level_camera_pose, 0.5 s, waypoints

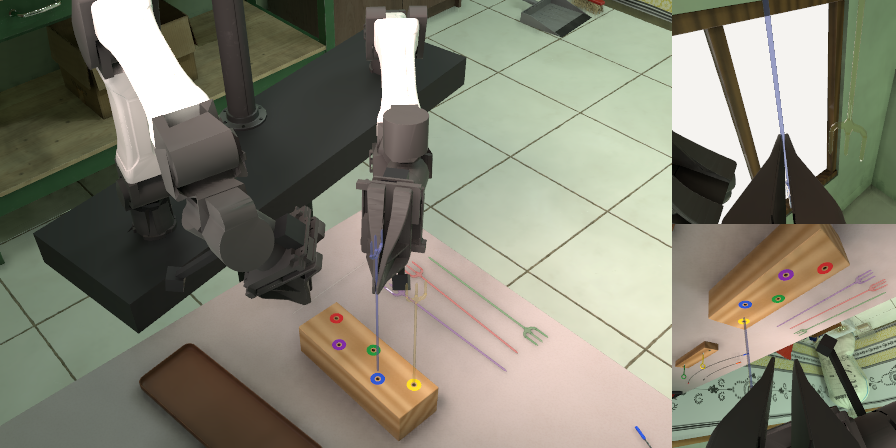R -64 696 652, 67 73 11, 7 -22 97, 15. L 26 651 622, -24 -17 -96, 97 -2 -24, 2. Camera 874, -2 67 74, 100 3 0
R484674413567573511507478597015 L507663405476483404597498476002

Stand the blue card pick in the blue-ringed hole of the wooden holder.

L507666405476486404597499476000
